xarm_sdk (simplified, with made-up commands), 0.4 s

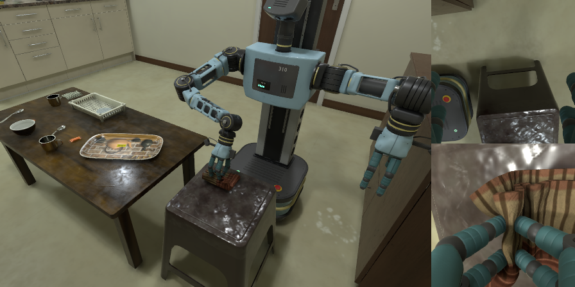R 504 -43 35, 44 -1 -90, -90 1 -44, 2, tips 19 -2 131, 19 16 129, -19 17 129, -19 -1 130. L 489 446 277, 0 0 -100, 100 -9 0, 112, tips 19 66 131, 19 -66 131, -19 -66 131, -19 66 131. Camera 1128 350 705, -69 -44 -57, -54 84 1
right.set_servo_cartesian([504.0, -42.8, 34.5, -153.9, -0.4, -90.8])
right.set_gripper_position(14)
right.move_thumb(18.5, -1.9, 130.9)
right.move_index(18.6, 16.2, 129.3)
right.move_middle(-18.6, 17.4, 129.5)
right.move_ring(-18.6, -1.0, 129.5)
left.set_servo_cartesian([489.3, 446.3, 277.2, 179.9, 0.0, 85.1])
left.set_gripper_position(850)
left.move_thumb(18.6, 66.1, 131.0)
left.move_index(18.6, -66.0, 131.1)
left.move_middle(-18.6, -66.0, 131.1)
left.move_ring(-18.6, 66.1, 131.0)

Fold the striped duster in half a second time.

right.set_servo_cartesian([461.2, -40.4, 16.6, -139.4, -0.2, -91.0])
right.set_gripper_position(0)
right.move_thumb(18.5, 24.3, 113.1)
right.move_index(18.6, -18.6, 108.4)
right.move_middle(-18.6, -18.0, 109.2)
right.move_ring(-18.6, 31.6, 102.0)
left.set_servo_cartesian([489.5, 446.1, 277.1, 179.9, -0.1, 85.1])
